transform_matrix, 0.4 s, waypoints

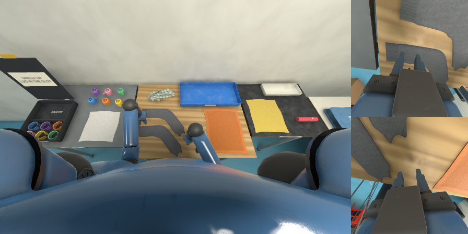R 305 -102 842, 0 -1 -100, 43 -90 1, 36. L 436 232 866, 1 -5 -100, 5 -100 5, 30. Base. Head 0 63. Camera 93 0 1623, 45 0 -89, 0 -100 0
right matrix: 0.901 0.433 0.005 0.305 0.433 -0.901 -0.006 -0.102 0.002 0.007 -1.000 0.842; gripper: 0.036
left matrix: 0.999 0.051 0.005 0.436 0.051 -0.997 -0.050 0.232 0.003 0.050 -0.999 0.866; gripper: 0.030
base: 0.000 0.000 0.000
head: -0.001 1.099

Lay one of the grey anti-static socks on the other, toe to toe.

right matrix: 0.803 0.596 -0.002 0.261 0.596 -0.803 0.001 -0.006 -0.001 -0.002 -1.000 0.826
left matrix: 0.997 0.071 0.006 0.397 0.071 -0.996 -0.062 0.303 0.002 0.063 -0.998 0.825
head: -0.004 1.097
